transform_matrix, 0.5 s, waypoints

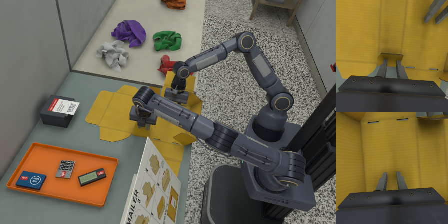R 557 -39 17, -1 35 -94, 100 3 0, 25. L 666 106 50, 1 -20 -98, -100 -2 -1, 25. Base. Camera 515 831 958, 5 -68 -73, -97 -20 11
right matrix: -0.027 1.000 -0.008 0.557 0.936 0.028 0.351 -0.039 0.351 0.002 -0.936 0.017; gripper: 0.025
left matrix: 0.018 -1.000 0.011 0.666 -0.980 -0.020 -0.197 0.106 0.197 -0.007 -0.980 0.050; gripper: 0.025
base: 0.000 0.000 0.000

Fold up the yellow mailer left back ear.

right matrix: -0.031 0.999 -0.011 0.555 0.936 0.033 0.349 -0.039 0.350 0.000 -0.937 0.003
left matrix: 0.021 -1.000 0.006 0.667 -0.998 -0.021 -0.056 0.085 0.056 -0.005 -0.998 0.019
